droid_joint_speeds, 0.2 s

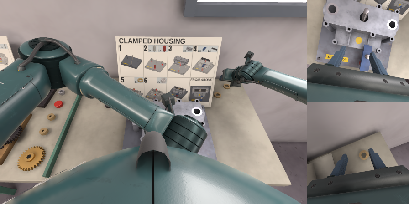R joints 61 47 -80 72 -138 43 54, 644 -368 913, 63 -12 -77, -19 -98 0, 58. L joints 82 0 -102 122 -126 98 121, 303 -51 1004, 45 -1 -89, -3 -100 0, 66. Torso joints 500. Base. Head 0 52. Camera 105 0 1420, 62 0 -79, 0 -100 0

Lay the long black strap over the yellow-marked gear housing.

[0.00, 0.01, 0.00, 0.01, 0.01, 0.00, 0.00, 0.47, 0.36, 0.67, 0.21, 0.46, 0.24, -0.04, -0.29, 0.40, -0.003, 0.000, 0.000, 0.00, 0.00, 0.00]
